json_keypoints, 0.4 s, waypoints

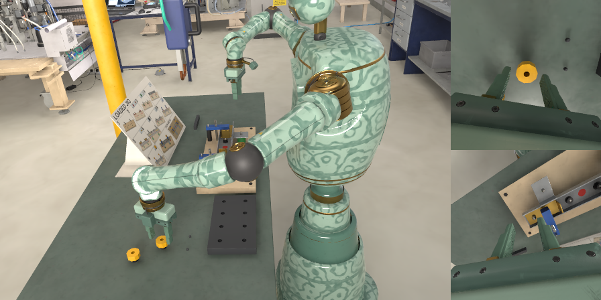R 337 -280 1075, 0 0 -100, 25 97 0, 40. L 547 377 903, 1 -1 -100, -93 36 -1, 52. Base. Camera 229 1224 1693, 10 -86 -50, -99 -7 -8
{"right": {"points": [336.2, -280.6, 1195.1, 329.0, -309.1, 1075.0, 344.2, -251.3, 1075.2]}, "left": {"points": [545.7, 377.7, 1023.4, 512.9, 390.1, 903.0, 580.5, 364.1, 903.7]}, "base": [0.0, 0.0, 0.000]}

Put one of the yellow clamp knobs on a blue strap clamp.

{"right": {"points": [336.6, -280.7, 1194.4, 330.0, -309.2, 1074.3, 345.1, -251.4, 1074.6]}, "left": {"points": [545.7, 377.5, 1008.2, 513.1, 389.9, 887.8, 580.7, 363.9, 888.6]}, "base": [-0.1, -0.3, 0.001]}
